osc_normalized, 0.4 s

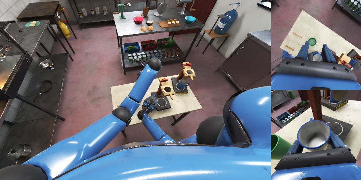R 481 -261 92, 64 -61 -47, -69 -72 -1, 81. L 564 -169 355, 39 16 -90, 38 -92 0, 46. Base. Camera 99 -16 943, 53 -12 -84, -22 -97 0

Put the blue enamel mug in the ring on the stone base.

[0.023, -0.114, 0.024, 0.010, 0.021, -0.459, -0.51, 0.000, 0.000, 0.000, 0.000, 0.000, 0.000, 0.03, 0.000, 0.000, 0.000]
